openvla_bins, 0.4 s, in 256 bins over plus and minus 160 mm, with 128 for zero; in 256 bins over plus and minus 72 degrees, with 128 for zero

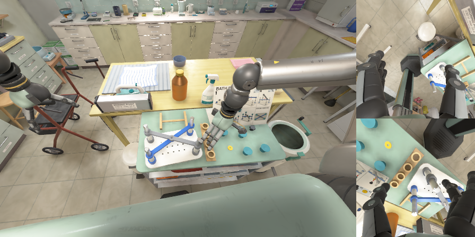R 188 70 604, -3 61 79, -69 56 -46, 116, tips 0 -68 145, 23 102 129, 0 66 147, -23 102 130. L -497 -14 506, 0 60 80, 64 -61 46, 126, tips 0 76 145, 23 -74 147, 0 -74 147, -23 -74 147. Base. Camera 764, 0 -59 -80

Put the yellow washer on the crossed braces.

179 140 156 129 123 119 179 128 135 128 128 128 128 128 117 128 128 128 128 129 128 128 128 128 128 255 128 128 128 128 128 128 128 128 128 128 128 128 128 128 128
